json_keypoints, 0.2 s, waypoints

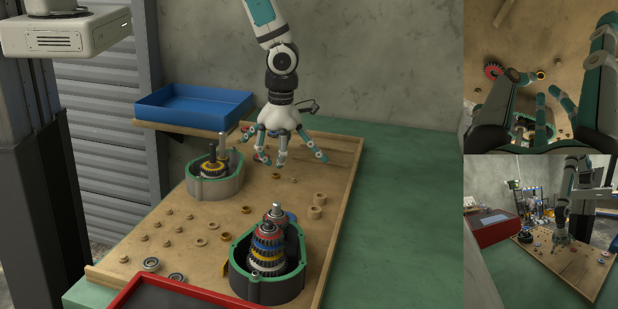R 581 -56 66, 0 0 -100, -44 -90 0, 30, tips 0 -23 147, 110 -35 132, 14 18 147, -14 19 147, -112 -37 129. Base. Camera 527 -1002 527, -6 90 -43, 100 6 0
{"arm": {"points": [581.4, -56.3, 186.1, 591.9, -33.7, 66.0, 569.7, -79.0, 66.2], "thumb": [0.0, -23.2, 147.1], "index": [109.7, -35.4, 132.1], "middle": [13.6, 18.4, 147.2], "ring": [-14.0, 18.9, 147.1], "little": [-112.4, -36.6, 129.2]}, "base": [0.0, 0.0, 0.000]}

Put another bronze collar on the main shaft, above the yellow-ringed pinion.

{"arm": {"points": [581.0, -56.2, 154.1, 591.9, -33.7, 34.1, 569.7, -79.0, 34.2], "index": [113.3, -36.6, 128.4], "middle": [13.6, 18.5, 147.1], "ring": [-14.2, 19.0, 147.0], "little": [-112.4, -36.7, 129.1]}, "base": [-0.2, -0.9, 0.000]}
